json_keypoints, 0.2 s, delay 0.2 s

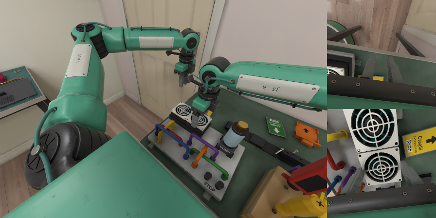R 454 166 89, 0 0 -100, 100 1 0, 79. L 584 351 112, 0 0 -100, 100 2 0, 25. Base. Camera 115 57 474, 51 47 -72, 68 -73 0
{"right": {"points": [454.4, 166.7, 208.8, 404.7, 165.9, 88.9, 503.7, 166.6, 88.8]}, "left": {"points": [584.3, 351.0, 231.6, 606.5, 351.6, 111.6, 561.9, 350.9, 111.7]}, "base": [0.0, 0.0, 0.000]}

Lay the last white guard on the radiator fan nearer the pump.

{"right": {"points": [454.2, 166.8, 203.2, 406.6, 166.2, 83.2, 501.7, 166.8, 83.2]}, "left": {"points": [584.2, 350.9, 231.7, 606.4, 351.6, 111.7, 561.8, 350.9, 111.7]}, "base": [0.0, -0.1, 0.000]}
